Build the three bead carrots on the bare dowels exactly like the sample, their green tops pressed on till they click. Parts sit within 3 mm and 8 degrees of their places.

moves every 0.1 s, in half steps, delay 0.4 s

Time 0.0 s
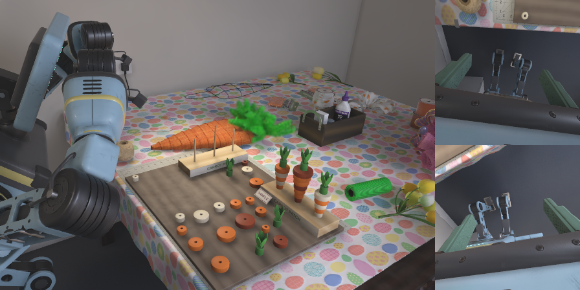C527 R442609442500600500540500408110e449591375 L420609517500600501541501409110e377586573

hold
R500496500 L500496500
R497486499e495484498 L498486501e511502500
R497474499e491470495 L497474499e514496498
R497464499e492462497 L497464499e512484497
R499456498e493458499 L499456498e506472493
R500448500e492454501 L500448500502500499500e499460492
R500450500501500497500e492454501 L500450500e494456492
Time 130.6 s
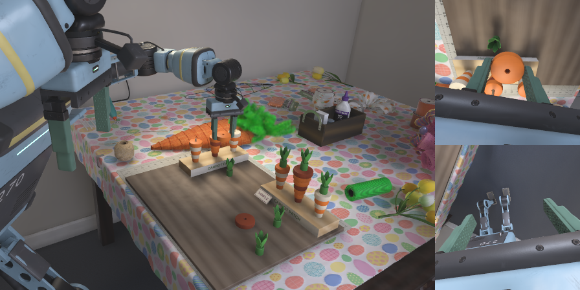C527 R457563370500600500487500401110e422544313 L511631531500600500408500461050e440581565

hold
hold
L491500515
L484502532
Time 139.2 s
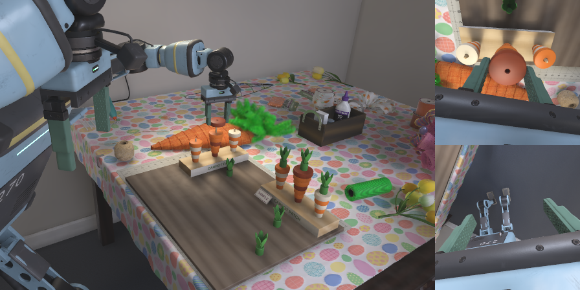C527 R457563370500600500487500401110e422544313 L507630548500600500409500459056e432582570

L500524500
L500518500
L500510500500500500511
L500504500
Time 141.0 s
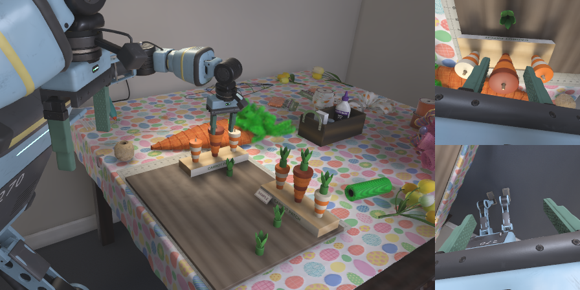C527 R457563370500600500487500401110e422544313 L513635536494599515409500459046e448580559

L522554466530500513500
L517554475527500512500
L512546483519500509500
L506536493511500504500
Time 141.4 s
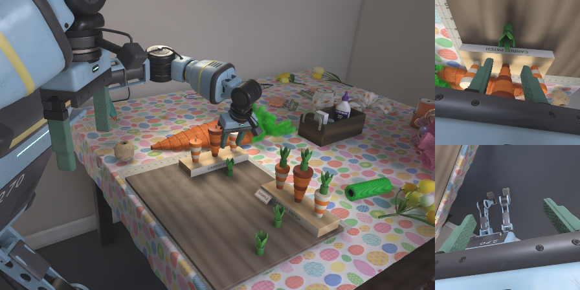C527 R457563370500600500487500401110e422544313 L519644526483591538409500459046e464582542

L501522497
L500508500502502499500
L500500500
L500500500500500500500
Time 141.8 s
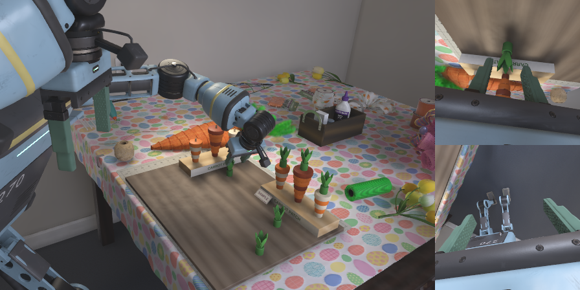C527 R457563370500600500487500401110e422544313 L523654521476582553409499459046e471589529

L499502503
L494516511
L490532522
L490538526
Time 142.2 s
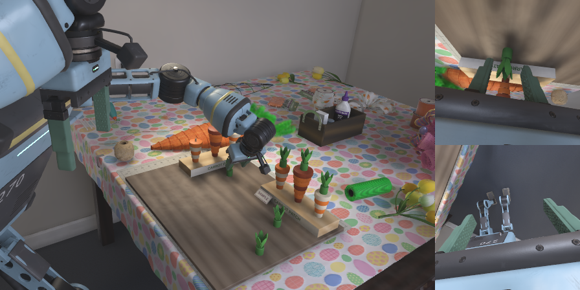C527 R457563370500600500487500401110e422544313 L523656521476581554409500460046e471589528

L492536526e494510511
L492530521
L494522516
L495516509
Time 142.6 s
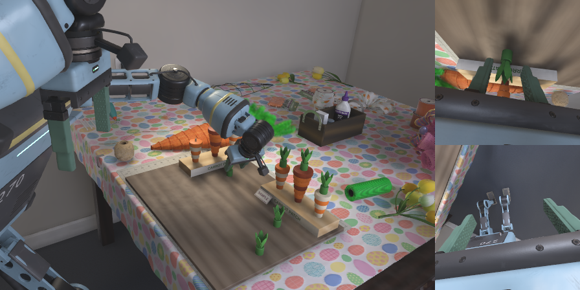C527 R457563370500600500487500401110e422544313 L521661524476581554409500459046e470592531

L496510506
hold
hold
L500500500500500500465
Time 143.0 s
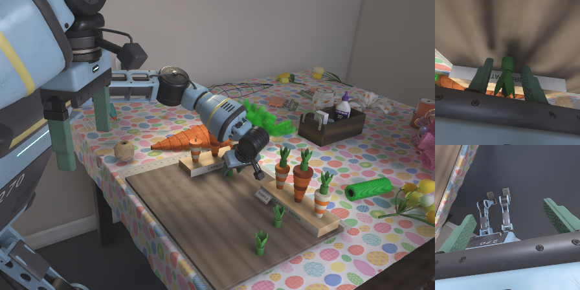C527 R457563370500600500487500401110e422544313 L520667529476581554409500459046e469593532

hold
hold
hold
hold
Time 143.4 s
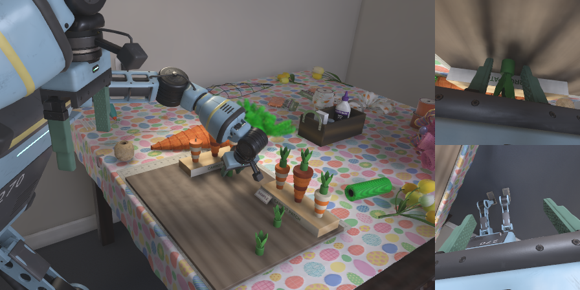C527 R457563370500600500487500401110e422544313 L520668529476581554409500459046e469594533

hold
L499498498
L495484498
L488468497500502500500
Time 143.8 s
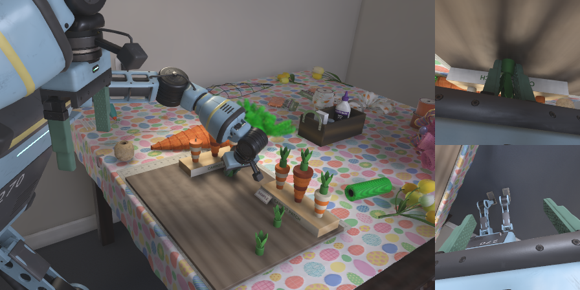C527 R457563370500600500487500401110e422544313 L520668529476581554409500459020e469594533

L478458495500510500500
L467456491500522500500
L458456490501530502500
L454456490501532502500e470464544
L453456488500532500500
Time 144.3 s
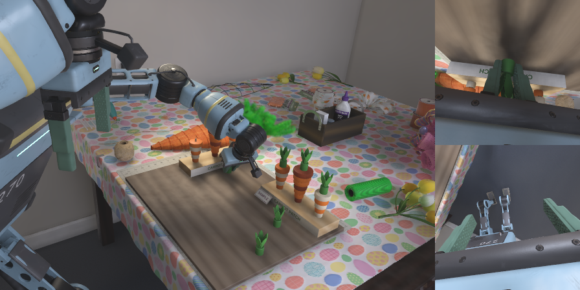C527 R457563370500600500487500401110e422544313 L517662528478581555407500463020e467590537

L451458489498532501500
L449460490499534503500
L448460491501534502500
L448462493500532500500
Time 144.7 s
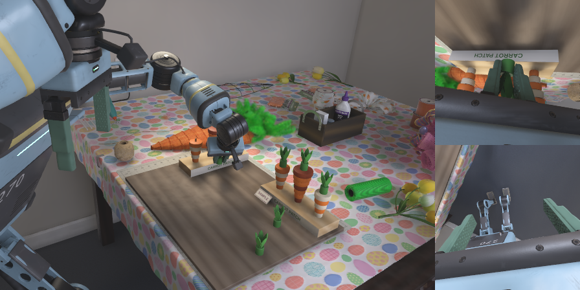C527 R457563370500600500487500401110e422544313 L507652526492581558401501486020e460583547

L449462494500532500500
L451464498501530502500
L457468502501526502500
L472476511500518500500e465488525
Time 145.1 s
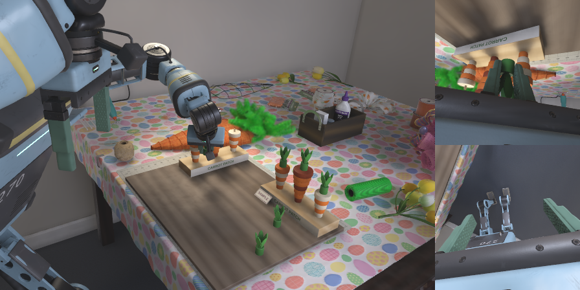C527 R457563370499600500487500401110e422544313 L496643524507581558401500511020e452579556

L484486514500510500500e473490519
L492494510e485500511
hold
hold
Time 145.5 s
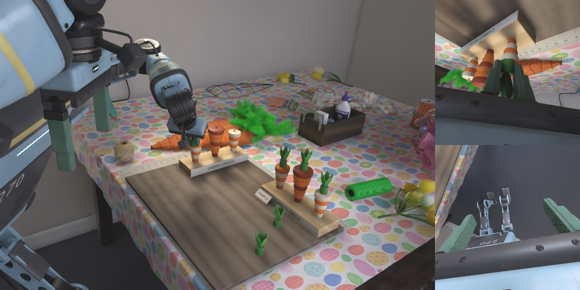C527 R457563370500600500487500401110e422544313 L487636525518581556405500531020e444577562

hold
L505500511
L509498525
L512500536
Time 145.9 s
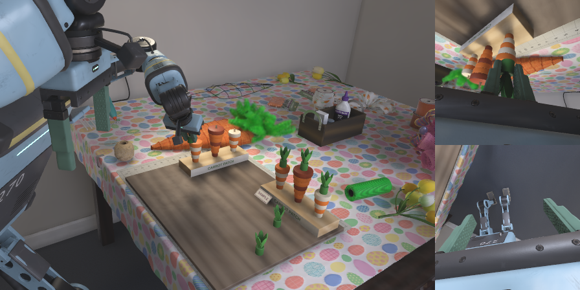C527 R457563370500600500487500401110e422544313 L486635526519581556405500532020e442577564

L513502543
L514506540
L511508530
L506510517
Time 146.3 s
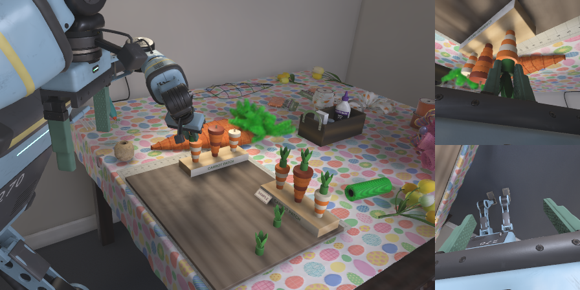C527 R457563370500600500487500401110e422544313 L487635531519581556405500532020e438578566

L501512506
L501514502
L500514500
L501518502
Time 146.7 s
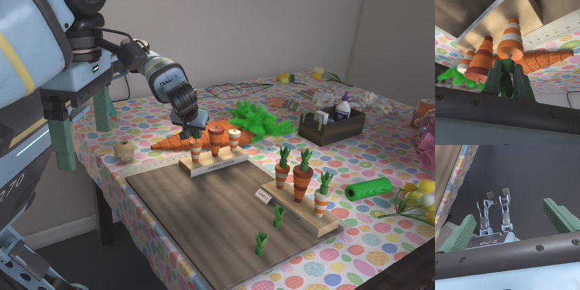C527 R457563370500600500487500401110e422544313 L490637537519581556405500532020e434580568

L502520504
L502522504
L502526505
L504528505
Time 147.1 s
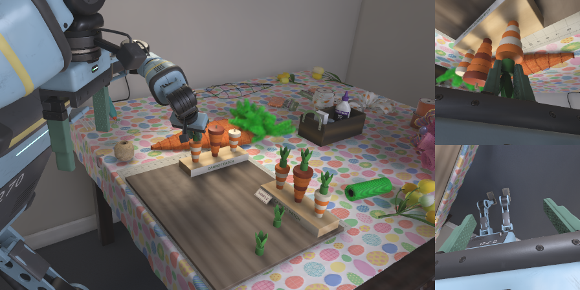C527 R457563370500600500487500401110e422544313 L490640537519581556405500532020e435581568

hold
L502520505
L502512504
hold
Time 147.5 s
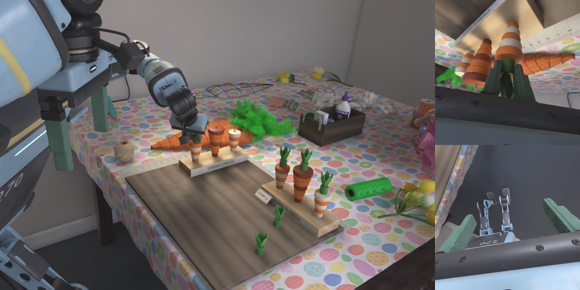C527 R456563370500600500487500401110e422544313 L489640537519580557405500532020e435581568

L503510503
hold
hold
L503504501498500501509
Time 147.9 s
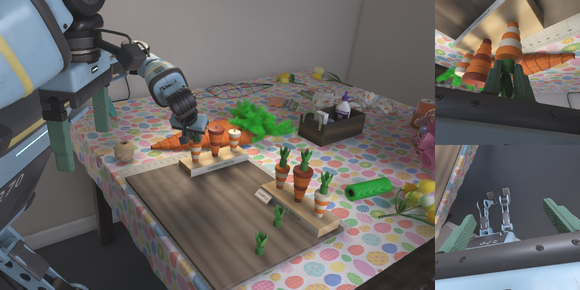C527 R457563370500600500487500401110e422544313 L489640537519580557405500532020e435581568

L503496501
L502492499498500501509
L502490499
L500492500500502500509
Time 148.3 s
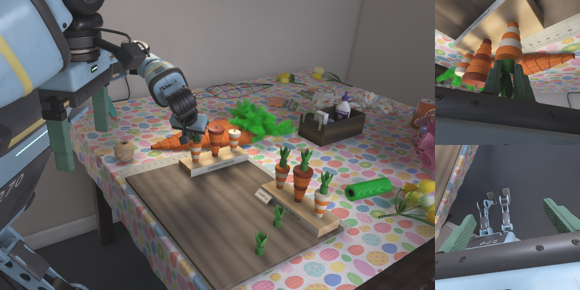C527 R457563370500600500487500401110e422544313 L489640537519580557405500532020e435581568

hold
hold
hold
L499496498500498500523
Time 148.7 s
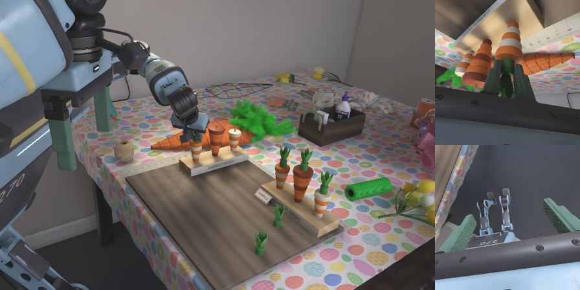C527 R457563370500600500487500401110e422544313 L490639538519581556405499532021e434581569

L500496496
L504496479500500500500e517488488
L508494459500502500500e534482478
L523494435500508500500e555478462
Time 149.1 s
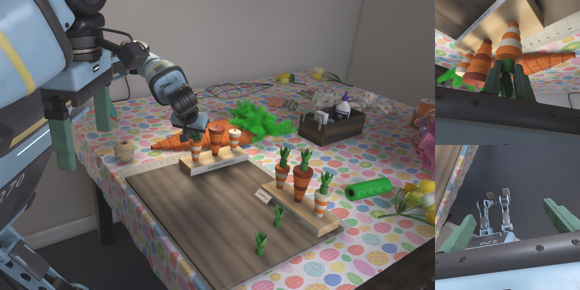C527 R457563370500600500487500401110e422544313 L490638537519581556405500532035e434581569

L540500418500512500500
L550506412500514500500
L555512414500514500503
L558514415500514500500
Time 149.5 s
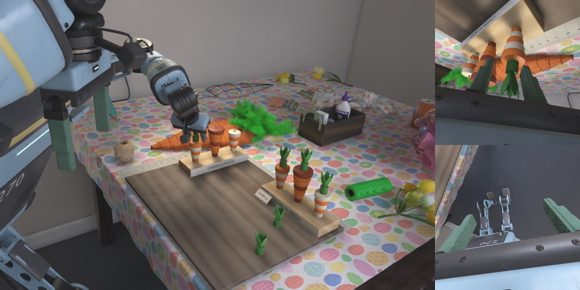C527 R457563370499600500487500401110e422544313 L492637529520581555406500534044e442577564

L559514416500516500500
L560516418500516500500
L560518420499516498500e548502426
L560518420499516498500
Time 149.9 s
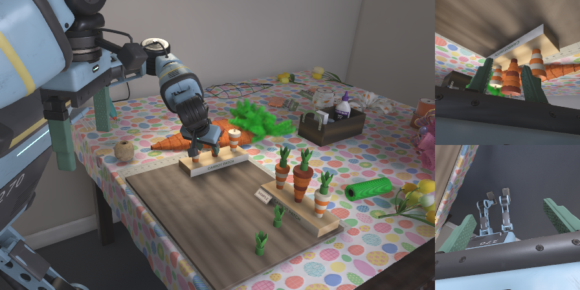C527 R457563370500600500487500401110e422544313 L504639510526581553410500544047e458576549

L560518420498516501500
L563520421498516501500
L564522423499514498500
L562524424499514498500
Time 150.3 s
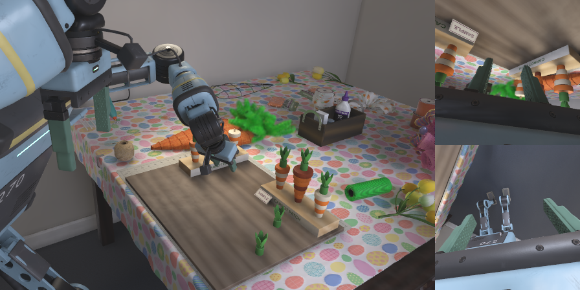C527 R457563370500600500487500401110e422544313 L517643492532581550416500554047e469577532

L562524424499516498500e520518418
L563526426499516498500
L558528430499514498500
L546526446500512500500
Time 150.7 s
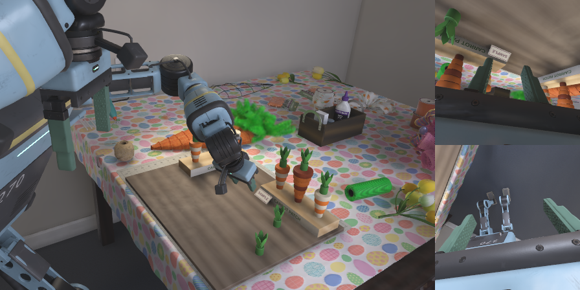C527 R457563370500600500487500401110e422544313 L531648474537581546422500563047e476581515

L531522466
L517514484
L505504496499502498500
L501500502
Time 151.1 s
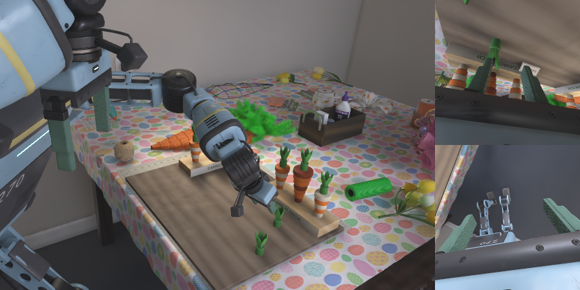C527 R457563370500600500487500401110e422544313 L543654459541581542429499571047e478587498

hold
hold
hold
L509518509
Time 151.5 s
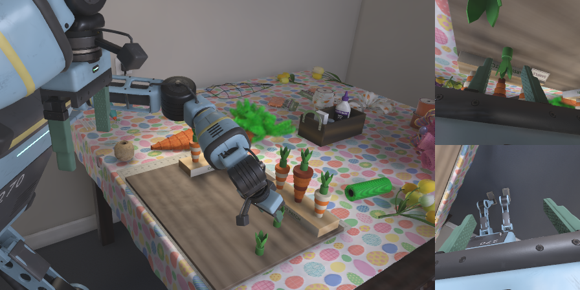C527 R457563370500600500487500401110e422544313 L545655457542581541430500572047e478588495

L519534518
L522542521
L521538517
L516532515
L512522512
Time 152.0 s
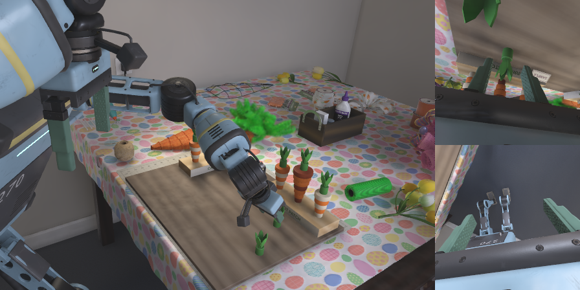C527 R457563370500600500487500401110e422544313 L547659459542581541430500572047e478591495

L508516507
L506510504
hold
hold
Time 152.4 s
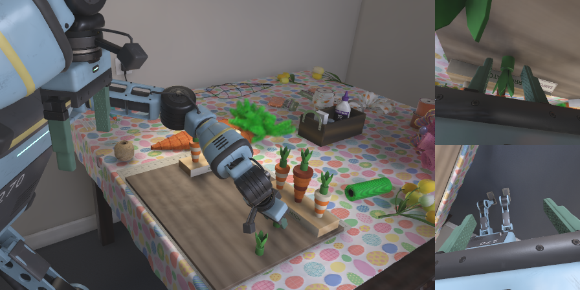C527 R457563370500600500487500401110e422544313 L551666463542581541430500572047e478596494

L497500499500500500464
hold
hold
hold
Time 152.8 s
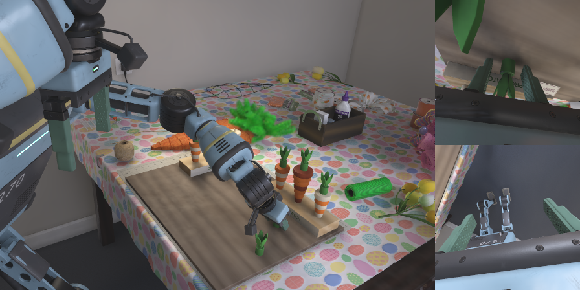C527 R457563370500600500487500401110e422544313 L551668463542581541430500572047e477597493

hold
hold
L501496502
L497484512
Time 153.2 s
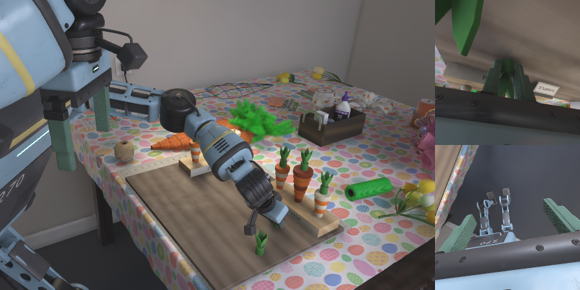C527 R457563370500600500487500401110e422544313 L551668463542581541430500572021e477597493

L491468528500496500500e502468534
L482456558500484500500
L473450582500472500500
L470454595501466502500
L469458597501466502500
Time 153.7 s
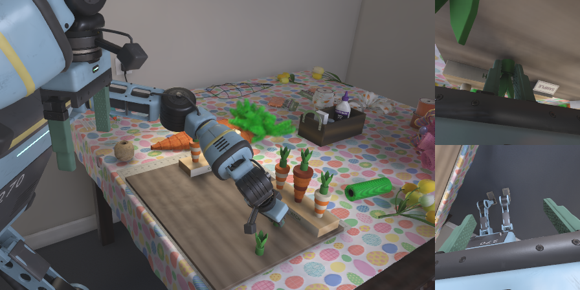C527 R457563370500600500487500401110e422544313 L551665465542581541430500572020e478593497

L468462600500466500500e487470567
L468462600500466500500
L470464599501466502500
L470468599501464502500
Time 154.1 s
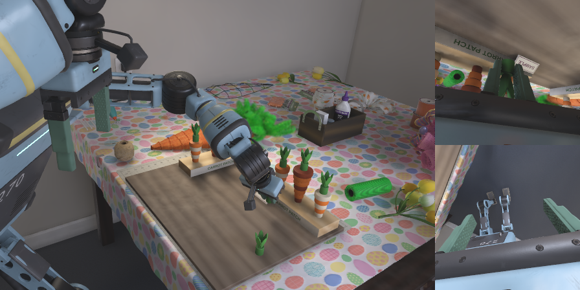C527 R457563370500600500487500401110e422544313 L545655483533581549417500556020e476587512

L470468599500466500500
L468468600500466500500
L468470600500466500500e471480553
L469472602501466502500
